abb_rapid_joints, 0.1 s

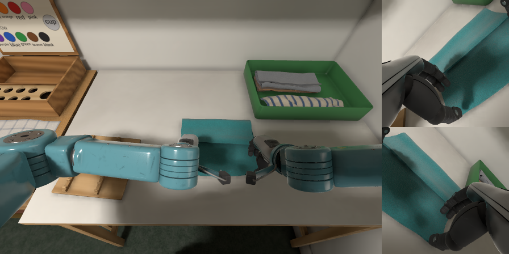R joints 81 54 -104 137 22 -81 96, 416 -185 41, 3 0 -100, 100 -2 3, 44, tips 15 18 125, 21 76 125, 4 76 125. L joints 68 16 -89 119 20 -101 93, 419 2 40, 2 0 -100, -100 2 -2, 44, tips 15 -18 124, 21 -76 125, 4 -76 125. Torso joints 252. Base. Head 0 52. Camera 166 0 520, 62 0 -78, 0 -100 0
T_ROB_R: MoveAbsJ [81.2,54.0,-103.8,137.2,21.6,-80.5,95.6], vmax, fine, tool0;
T_ROB_R: g_MoveTo 43.6;
T_ROB_R: Set_thumb [14.6,17.7,124.8];
T_ROB_R: Set_index [21.1,76.1,125.5];
T_ROB_R: Set_middle [3.9,76.5,125.5];
T_ROB_L: MoveAbsJ [68.2,16.4,-89.2,118.6,20.4,-100.8,92.6], vmax, fine, tool0;
T_ROB_L: g_MoveTo 43.7;
T_ROB_L: Set_thumb [15.0,-17.6,124.5];
T_ROB_L: Set_index [21.2,-76.3,125.1];
T_ROB_L: Set_middle [4.0,-76.1,125.2];
Set_torso [251.9];
Set_base [0.0,0.0,0.0];
Set_head [0.0,51.6];

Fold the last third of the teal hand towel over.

T_ROB_R: MoveAbsJ [79.1,53.4,-104.5,135.5,19.1,-79.4,96.2], vmax, fine, tool0;
T_ROB_R: g_MoveTo 43.3;
T_ROB_R: Set_thumb [14.8,17.5,124.8];
T_ROB_R: Set_index [21.0,76.2,125.5];
T_ROB_R: Set_middle [3.9,76.5,125.4];
T_ROB_L: MoveAbsJ [66.7,16.6,-90.6,117.1,18.4,-98.9,92.9], vmax, fine, tool0;
T_ROB_L: g_MoveTo 43.6;
T_ROB_L: Set_thumb [15.2,-18.2,124.5];
